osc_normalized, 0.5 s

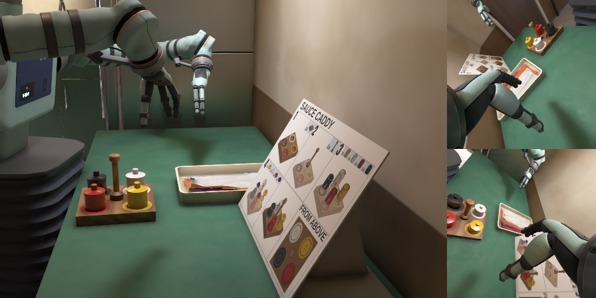R 504 -282 264, 0 0 -100, 30 96 0, 81, tips 13 -11 103, 18 87 105, 3 89 105. L 491 235 172, 0 0 -100, -20 98 0, 81, tips 13 10 103, 17 -88 105, 3 -90 105. Base. Camera 738 -1175 483, -11 95 -29, 99 12 1

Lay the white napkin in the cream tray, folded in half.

done
